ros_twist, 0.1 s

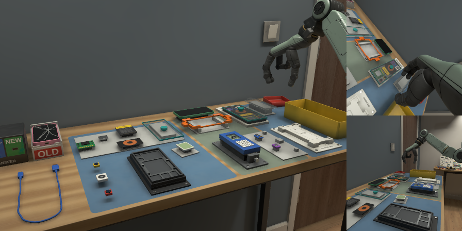R 452 358 152, 1 -1 -100, 34 94 0, 60, tips 20 17 149, 30 96 150, 8 96 150, -13 49 79. Base. Camera -693 214 408, 85 42 -33, 44 -90 -1

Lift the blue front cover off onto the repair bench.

twist: {linear: {x: -0.159, y: 0.033, z: -0.046}, angular: {x: -0.02, y: 0.00, z: 1.02}}
gripper: {position: 0.063}
thumb: {thumb_x: 0.000, thumb_y: 0.000, thumb_z: 0.000}
index: {index_x: 0.000, index_y: 0.000, index_z: 0.000}
middle: {middle_x: 0.000, middle_y: 0.000, middle_z: 0.000}
ring: {ring_x: 0.000, ring_y: 0.000, ring_z: 0.000}
cmd_vel: {linear: {x: 0.000, y: 0.000}, angular: {z: 0.00}}
